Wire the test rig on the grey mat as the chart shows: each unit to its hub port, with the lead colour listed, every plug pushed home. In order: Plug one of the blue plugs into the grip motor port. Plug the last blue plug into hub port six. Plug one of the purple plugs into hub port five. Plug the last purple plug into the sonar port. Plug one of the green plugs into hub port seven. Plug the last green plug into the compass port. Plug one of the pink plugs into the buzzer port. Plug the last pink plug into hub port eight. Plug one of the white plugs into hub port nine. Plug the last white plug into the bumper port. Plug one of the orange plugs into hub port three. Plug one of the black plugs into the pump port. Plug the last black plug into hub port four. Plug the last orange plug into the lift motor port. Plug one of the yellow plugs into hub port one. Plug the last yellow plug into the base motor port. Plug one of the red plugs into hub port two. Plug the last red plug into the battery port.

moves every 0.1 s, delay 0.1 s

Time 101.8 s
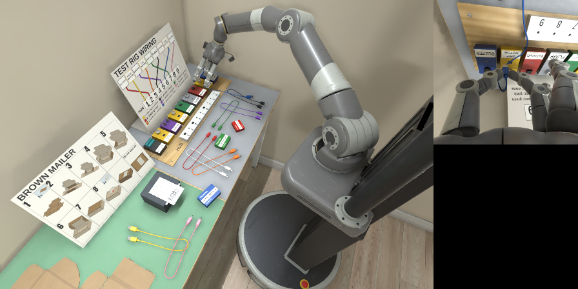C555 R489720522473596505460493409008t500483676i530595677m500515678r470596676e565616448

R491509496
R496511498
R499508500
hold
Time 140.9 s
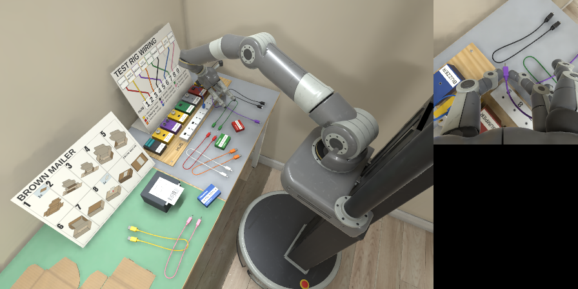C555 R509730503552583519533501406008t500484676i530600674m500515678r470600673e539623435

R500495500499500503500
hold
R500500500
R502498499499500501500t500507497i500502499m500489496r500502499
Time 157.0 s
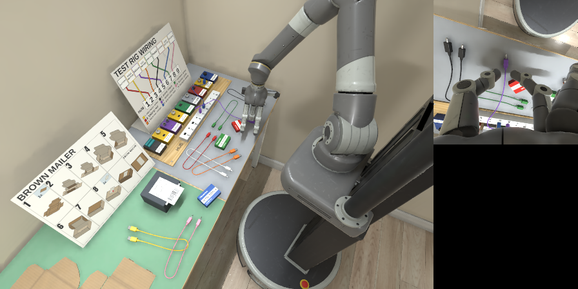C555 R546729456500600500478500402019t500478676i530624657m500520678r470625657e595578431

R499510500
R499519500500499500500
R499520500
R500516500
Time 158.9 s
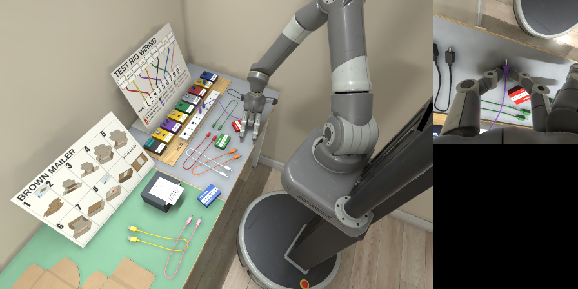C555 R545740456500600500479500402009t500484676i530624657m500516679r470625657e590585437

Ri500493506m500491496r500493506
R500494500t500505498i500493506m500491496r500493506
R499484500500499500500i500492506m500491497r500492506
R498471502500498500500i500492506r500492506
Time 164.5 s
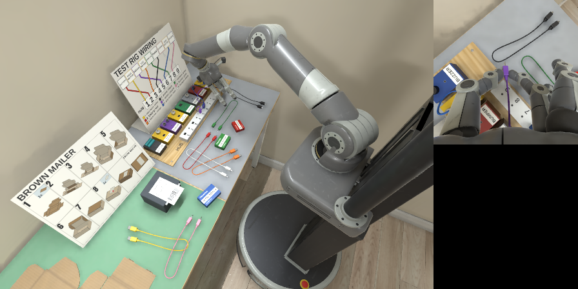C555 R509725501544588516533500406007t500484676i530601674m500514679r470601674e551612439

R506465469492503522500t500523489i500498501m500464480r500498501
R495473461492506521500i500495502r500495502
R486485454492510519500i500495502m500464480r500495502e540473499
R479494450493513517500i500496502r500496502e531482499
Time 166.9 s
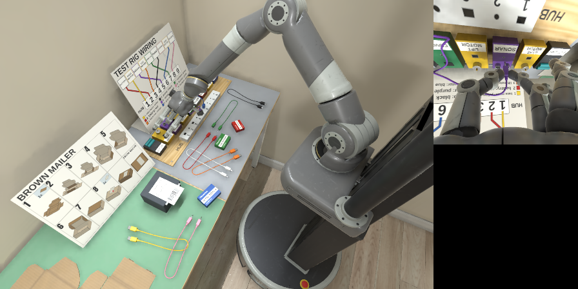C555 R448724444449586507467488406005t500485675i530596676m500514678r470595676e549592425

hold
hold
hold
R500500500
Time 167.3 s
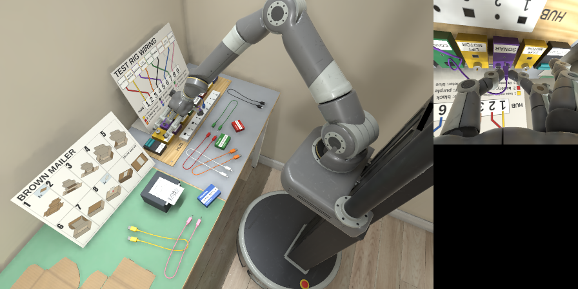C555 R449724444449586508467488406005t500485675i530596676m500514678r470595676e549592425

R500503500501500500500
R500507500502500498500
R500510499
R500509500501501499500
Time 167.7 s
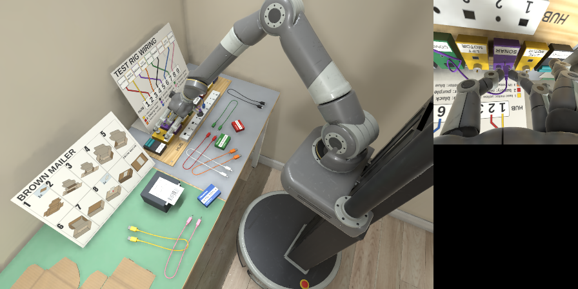C555 R448726444450586509467491406005t500485675i530596676m500514678r470595676e546592423

R501507501
R500506500
R501506500
hold
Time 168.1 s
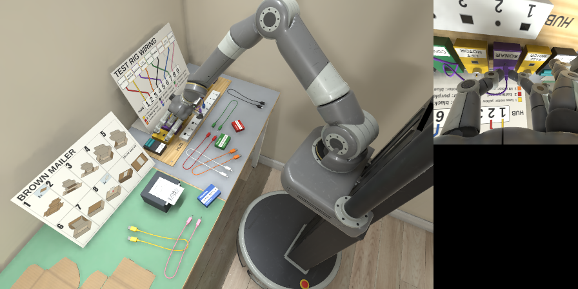C555 R449729444450586510466491406005t500486675i530596676m500514678r470595676e544593422

hold
hold
R500504500
R500507500
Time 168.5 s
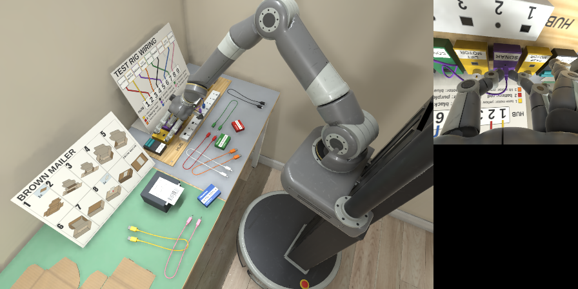C555 R449730444450586510466491406005t500486675i530596676m500514678r470595676e544593422

R500510500
R500511500
R500509500
hold
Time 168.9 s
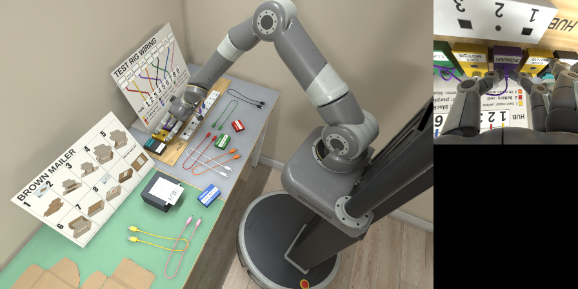C555 R449731444450586510466491406005t500486675i530596676m500514678r470595676e542594422

hold
R500503500
R500500500t500516493i500499500m500472486
R500500500t500506498m500490496
R500500500t500499500i500501500m500501500
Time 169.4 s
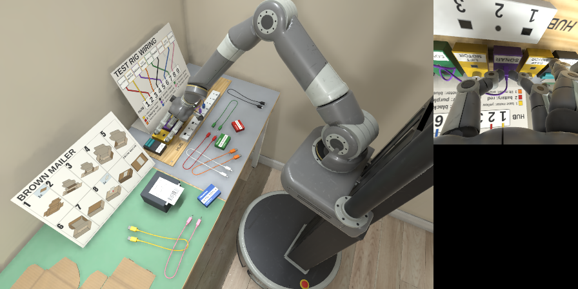C555 R449731444450586510466491406005t500486675i530595676m500514678r470595676e543594422

Rt500498500i500501500m500502500
Rt500497500m500502500
Rt500496500m500503500
Ri500502499m500503500r500502499
Ri500508496r500509496
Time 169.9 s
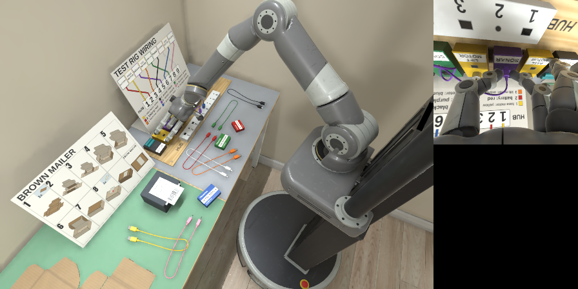C555 R449731444451586510466491406015t500481675i530596676m500519679r470595676e543594422

Rt500498500i500517491m500501499r500515492
Ri500519488r500517490
Rt500498500i500516489r500516490
Ri500512491r500512492
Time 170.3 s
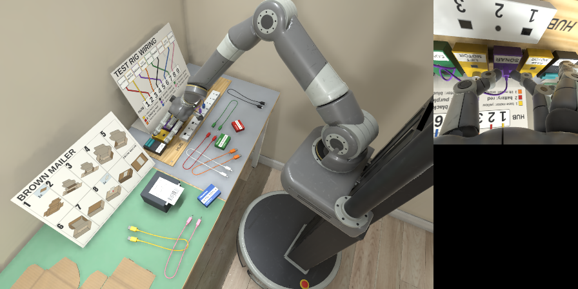C555 R449731444451586510466491406017t500479675i530616664m500520678r470614665e543594422

Ri500508493r500510492
hold
Ri500503498r500504496
R500498500
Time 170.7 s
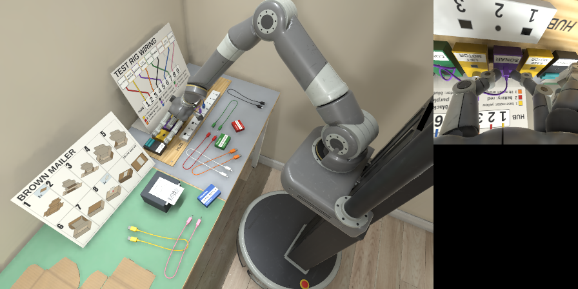C555 R449731444451586510466491406018t500478675i530623658m500520678r470623658e543594422

R500489500499500499500
R501478500499500497500
R503468500498501491500r500501500e514487500
R504463498497501485500e507486493
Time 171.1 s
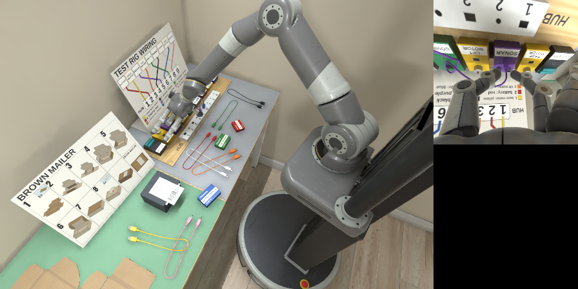C555 R450722444456589509465492407018t500478675i530625657m500520678r470625657e547590422

R510464496496501484500e504485489
R521469494495501484500e506484489
R532478494496501486500
R537488495497500490500
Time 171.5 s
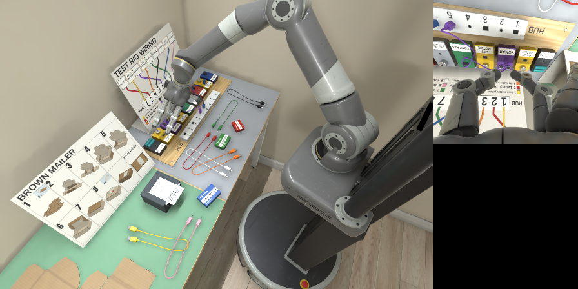C555 R459709442477597505462496408018t500478675i530625657m500520678r470625657e551583418

R539496495498500492500
R540498496498500492500
R540497495498500492500
R540497495498501493500
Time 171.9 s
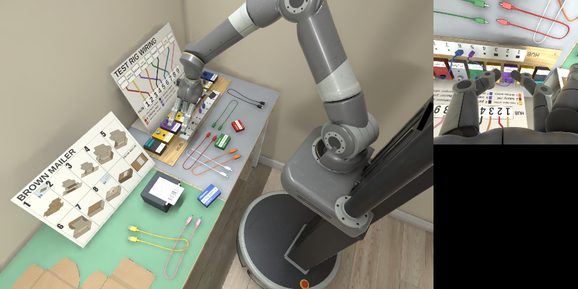C555 R476707440488599502462497407018t500478675i530625657m500520678r470625657e558576416

R540497495498501493500
R539497496499500493500
R535498496499500493500
R529498496498500494500
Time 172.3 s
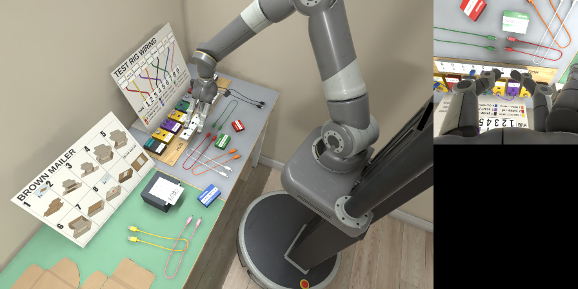C555 R491706439496600501462499408018t500478675i530625657m500520678r470625657e563572413

R518499498
R508500499
hold
hold
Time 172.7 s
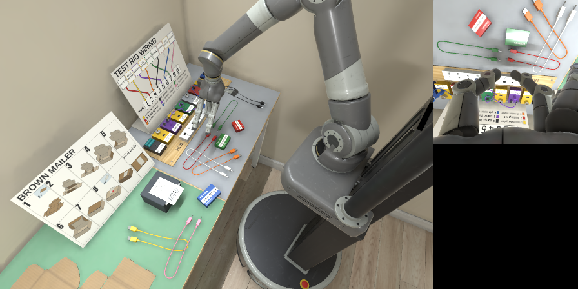C555 R498705438500600499462499408018t500478675i530625657m500520678r470625657e567569412

hold
Rt500495503i500498502m500504502r500498502
Rt500477507i500490508m500521505r500490508
Rt500456507i500478516m500545506r500478516
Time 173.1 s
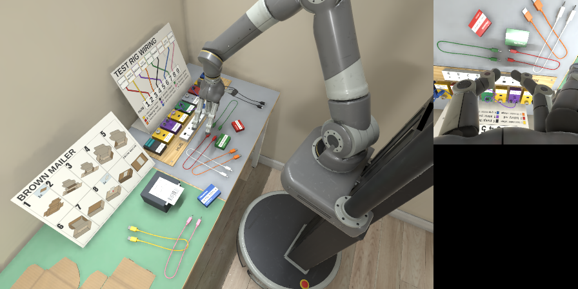C555 R498705438500600499462499408031t500472679i530622660m500526680r470622660e566570412

Rt500441500i500474517m500548503r500477516
Rt500450494i500476513m500545496r500476513
Rm500530493r500485507
Rt500484495r500491503
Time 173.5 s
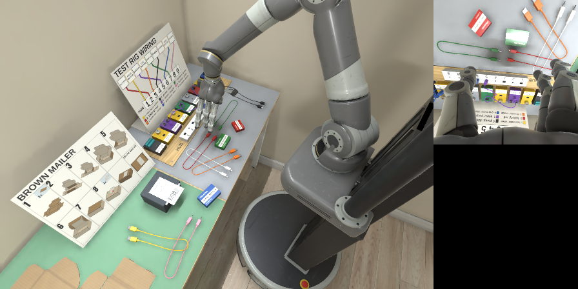C555 R498705438500600499462499408145t500414679i530593677m500583681r470593678e566570412

Rt500492497m500508497
Ri500498500m500502499r500499500
R502502502500510500500t500508499i500490500m500492500r500491500
R504505504500525500500t500511499i500488500m500488500r500488500
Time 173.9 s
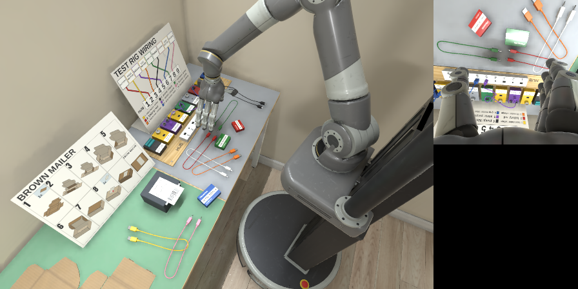C555 R498706438500600499456499410152t500410677i530587678m500587679r470587679e566570412

R506506505500535500500t500510499i500489499m500489499r500489499
R507507506500538500500t500508499i500489499m500490499r500490499
R507507507501538500500t500508500i500488500m500489500r500489500
R506508506501538500500t500507500i500487500m500488500r500488500
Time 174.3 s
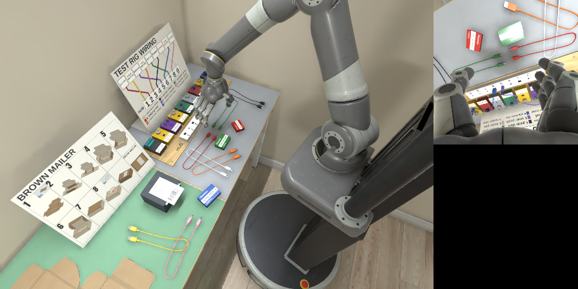C555 R501709441500600500415500448126t500422676i530571678m500571678r470572678e563569409

R506508506500538500500t500507500i500487500m500488500r500488500
R507509506500538500500t500508500i500487500m500488500r500488500
R507511506500537500500t500508499i500487500m500488500r500488500
R508513505500537500500t500509499i500487500m500488500r500488500
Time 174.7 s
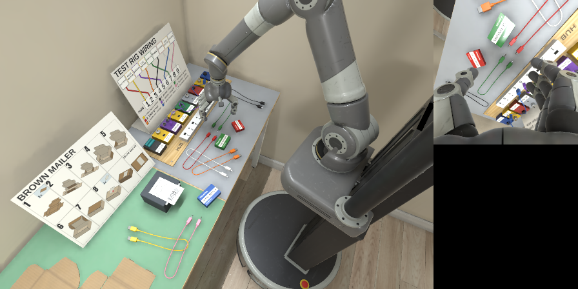C555 R504713444500600500400500505102t500431676i530555678m500556678r470557678e559570408

R507518506500535500500t500510500i500488500m500488500r500488500
R506525505500531500500t500511500i500488500m500488500r500488500
R504530504500521500500t500511500i500488500m500488500r500488500
R502531502501509500500t500511500i500488500m500488500r500488500
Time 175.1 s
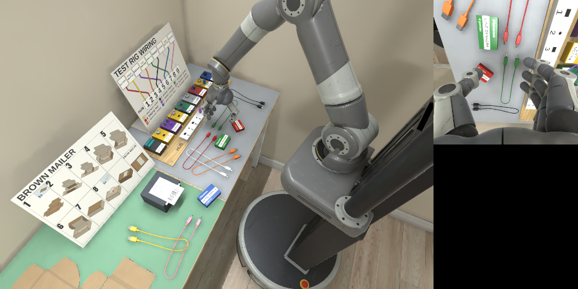C555 R507724446500600500413501549076t500443676i530540678m500542678r470542678e553575410

R500522500t500511500i500488500m500488500r500488500
Rt500512500i500488500m500488500r500488500
R500500500t500512500i500488500m500488500r500488500
Rt500512500i500495500m500489500r500489500
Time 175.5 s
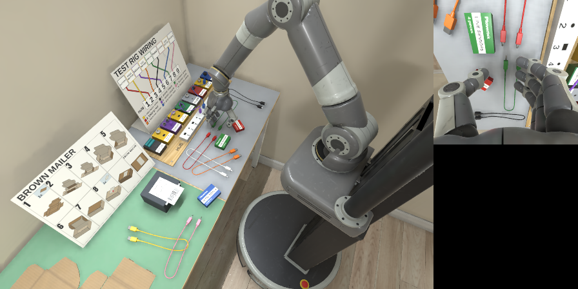C555 R507729446500600500413500550048t500456676i530525678m500527678r470528678e550578411

Rt500512500i500495500m500495500r500495500
Rt500512500m500496500r500496500
Rt500512500
Ri500500501m500499500r500499500
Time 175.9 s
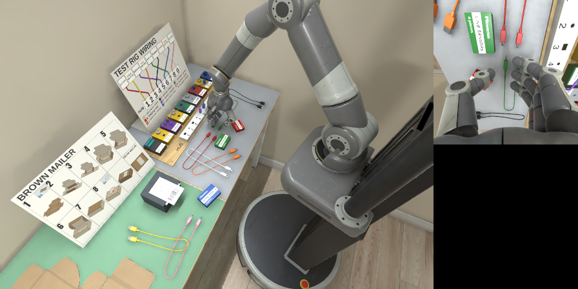C555 R506729446500600501413500550028t500469676i530521678m500521678r470521678e550578411

Rt500505498i500496499m500496499r500496499
Rt500503500i500499500m500499500r500499500
Rt500504499i500498499m500498499r500498499
Rt500509498i500496499m500496499r500496499
Rt500500501i500501500m500501500r500501500
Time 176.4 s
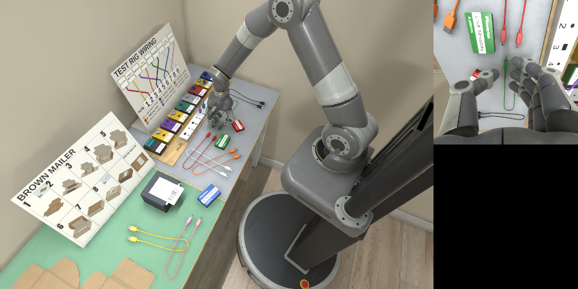C555 R506729446500600501413500550019t500476675i530519678m500518678r470518677e550578411

Rt500503499i500499500m500499500r500499500
Rt500499501i500503501m500503501r500503501
hold
R500502500
R500510500
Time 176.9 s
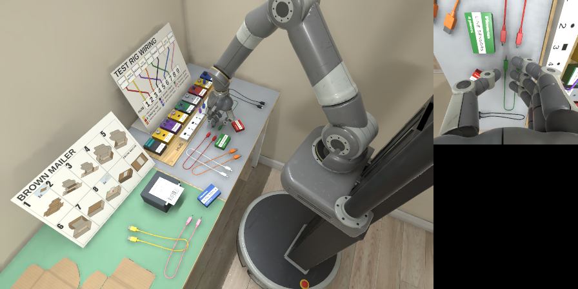C555 R506730446500600501413500550018t500478675i530520678m500519678r470520678e550579412

R500518500499500500500
R500519500
R500516501500499500500
R500513500
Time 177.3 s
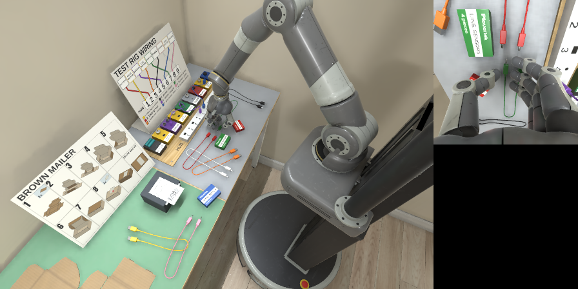C555 R506737446500600500413501549018t500478676i530520678m500519678r470520678e547584415

R500510499
R500506500
hold
hold
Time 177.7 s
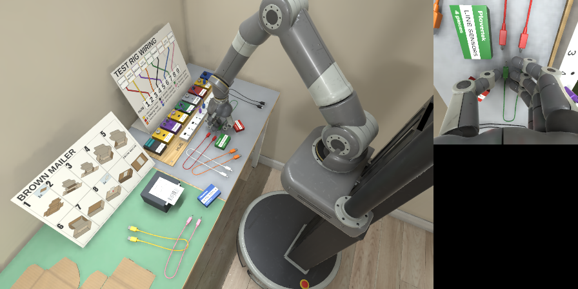C555 R506740446500600500413500549018t500478675i530520678m500519678r470520678e546585416

Rm500502500
R500503500
Rt500504500i500495500m500496500r500495500
R500504500
Ri500495500r500495500
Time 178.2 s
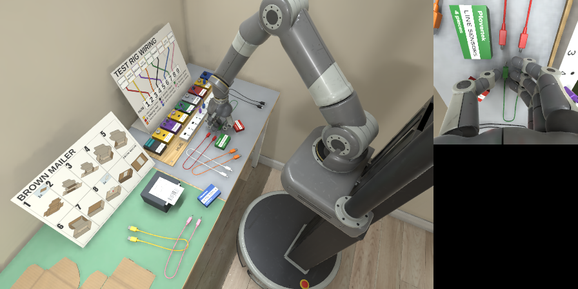C555 R506740446500600500413500549015t500478676i530517678m500517678r470517678e546585416

Rt500505500i500495500m500495500r500495500
R500503500t500505500i500495500m500495500r500495500
Rt500505500i500495500m500495500r500495500
Rt500503500i500495500m500499500r500495500
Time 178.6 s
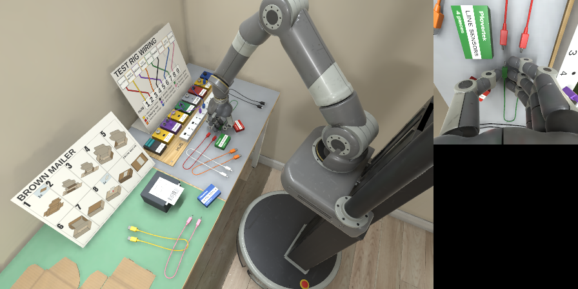C555 R507740446501600499413501549009t500480676i530512678m500513678r470511678e546585416

R499504501t500502500i500499500r500499500
Rt500505498i500499499m500497499r500500499
Rt500506498i500499499r500499499
Rr500499499
R500501500500500500500t500506498m500496499
R499501500
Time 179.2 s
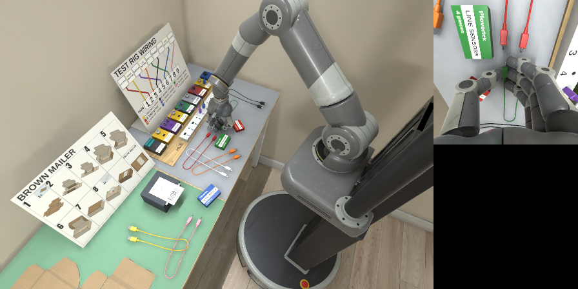C555 R507740446501600499413501549008t500481676i530509677m500513678r470509677e546586416

R499500500500500501500
R500498500
R500490501501499501500
R500477501501497500500
